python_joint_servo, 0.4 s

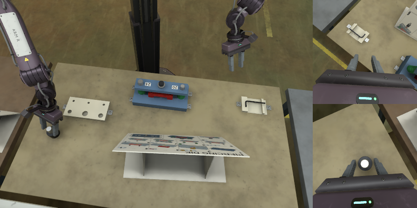R joints 70 74 -121 80 -23 -21 -39, 443 -581 50, 34 -34 -88, -71 -71 0, 55. L joints 88 70 -125 123 -35 -44 -47, 434 279 154, 50 8 -86, 15 -99 0, 40. Torso joints 915. Base. Camera 888 -227 902, -45 13 -89, 29 96 -1
right.servo_j([1.229, 1.293, -2.105, 1.397, -0.395, -0.359, -0.683])
right.gripper.move(0.055)
left.servo_j([1.529, 1.229, -2.184, 2.153, -0.605, -0.763, -0.813])
left.gripper.move(0.040)
torso.move(0.915)
base.move(0.000, 0.000, 0.000)

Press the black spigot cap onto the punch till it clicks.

right.servo_j([1.228, 1.292, -2.104, 1.394, -0.396, -0.356, -0.684])
right.gripper.move(0.000)
